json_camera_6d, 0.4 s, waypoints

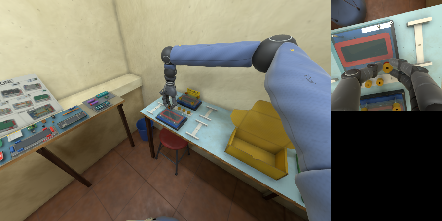R 29 -35 839, 0 77 64, -60 -51 61, 15, tips 0 -21 176, 15 15 177, -15 19 177. Base. Camera 580, 0 -76 -64
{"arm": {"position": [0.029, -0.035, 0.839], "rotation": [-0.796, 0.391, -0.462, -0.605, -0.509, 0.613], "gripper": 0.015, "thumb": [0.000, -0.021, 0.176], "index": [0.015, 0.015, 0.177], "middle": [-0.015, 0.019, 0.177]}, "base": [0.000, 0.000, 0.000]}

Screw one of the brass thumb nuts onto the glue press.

{"arm": {"position": [0.028, -0.036, 0.841], "rotation": [-0.990, 0.098, -0.101, -0.140, -0.637, 0.758], "gripper": 0.001, "thumb": [0.000, -0.020, 0.176], "index": [0.015, 0.014, 0.177], "middle": [-0.015, 0.018, 0.177]}, "base": [0.000, 0.000, 0.000]}
